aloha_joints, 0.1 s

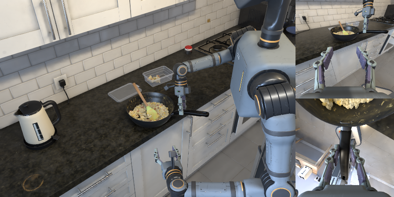R joints -23 54 118 68 -82 41, 314 -284 95, -8 32 -94, -38 -89 -27, 29. L joints -15 15 99 97 -73 -94, 396 67 150, 24 -96 -15, -97 -24 0, 67. Torso joints 923. Camera 367 845 999, 10 -80 -59, -100 -9 -4
[-0.268, 0.254, 1.732, 1.689, -1.271, -1.644, 0.63, -0.408, 0.941, 2.052, 1.182, -1.429, 0.719, 0.28, 0.923]

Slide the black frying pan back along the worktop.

[-0.268, 0.253, 1.734, 1.686, -1.270, -1.642, 0.63, -0.465, 1.126, 1.992, 1.320, -1.356, 0.498, 0.00, 0.923]
